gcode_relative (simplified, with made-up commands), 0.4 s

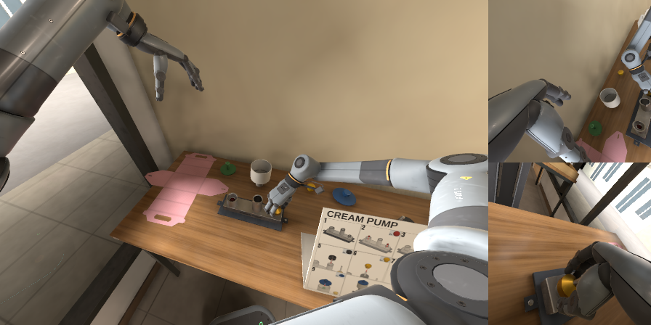R 445 -239 893, 0 0 -100, -26 97 0, 41, tips 16 19 123, 26 75 124, 6 77 124, -14 43 56. L 633 47 1334, 0 -1 -100, -48 88 0, 96, tips 17 13 122, 29 -106 123, 6 -107 125, -18 -107 121. Base. Camera 131 -19 1502, 71 -17 -69, -23 -97 0

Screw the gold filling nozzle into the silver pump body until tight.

T1 G91 G1 X0.3 Y0.4 Z0.1 A-0.4 B0.1 C30.2 S42.6
T1 M100 (thumb) 1.0 -0.5 0.0
T1 M100 (index) 0.3 1.3 0.0
T1 M100 (ring) 0.0 -2.4 8.8
